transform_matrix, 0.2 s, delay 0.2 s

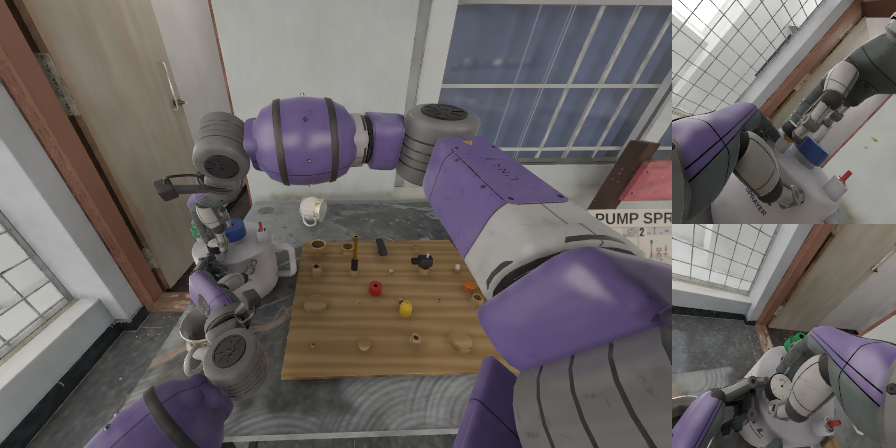R 612 -187 178, 0 0 -100, 100 1 0, 35, tips 15 21 124, 24 71 125, 6 71 125, -10 42 56. L 594 -201 133, 61 -78 -13, -79 -58 -20, 41, tips 15 -8 125, 15 -85 126, 6 -44 74, -10 -40 66. Base. Head -48 31. Camera 182 -67 442, 58 -64 -51, -74 -67 0
right matrix: -0.008 1.000 0.002 0.612 1.000 0.008 -0.001 -0.187 -0.001 0.002 -1.000 0.178; gripper: 0.035; thumb: 0.015 0.021 0.124; index: 0.024 0.071 0.125; middle: 0.006 0.071 0.125; ring: -0.010 0.042 0.056
left matrix: -0.082 -0.790 0.607 0.594 -0.222 -0.580 -0.784 -0.201 0.972 -0.199 -0.128 0.133; gripper: 0.041; thumb: 0.015 -0.008 0.125; index: 0.015 -0.085 0.126; middle: 0.006 -0.044 0.074; ring: -0.010 -0.040 0.066
base: 0.000 0.000 0.000
head: -0.838 0.535

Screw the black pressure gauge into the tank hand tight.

right matrix: -0.435 0.900 -0.007 0.613 0.900 0.435 0.000 -0.187 0.003 -0.007 -1.000 0.178; gripper: 0.044; thumb: 0.015 0.017 0.124; index: 0.024 0.076 0.125; middle: 0.006 0.076 0.125; ring: -0.010 0.041 0.063
left matrix: -0.071 -0.793 0.605 0.594 -0.220 -0.579 -0.785 -0.201 0.973 -0.189 -0.133 0.130; gripper: 0.040; index: 0.013 -0.084 0.125
head: -0.836 0.535
